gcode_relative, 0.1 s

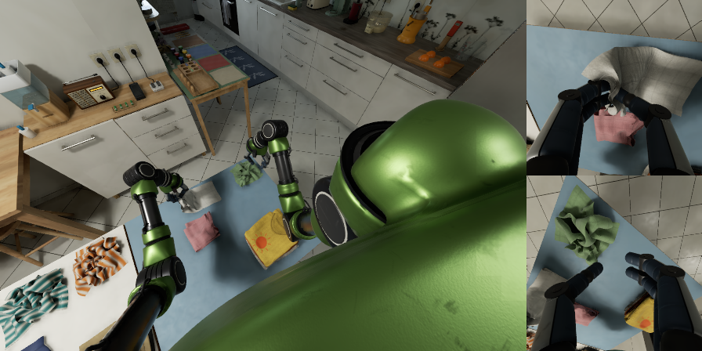R 502 -299 977, 0 0 -100, -74 -67 0, 31, tips 0 -25 146, 12 24 147, -12 23 147. L 595 79 910, 1 13 -99, 0 -99 -13, 0, tips 0 6 143, 12 -7 145, -12 -7 145. Base. Camera 90 -40 1649, 43 -30 -85, -58 -82 0

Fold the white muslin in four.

T1 G91 G1 X0.0 Y0.0 Z0.0 A0.0 B0.0 C0.0 S31.4
T2 G91 G1 X-0.5 Y-6.7 Z2.1 A1.5 B-0.1 C-0.3 S0.0
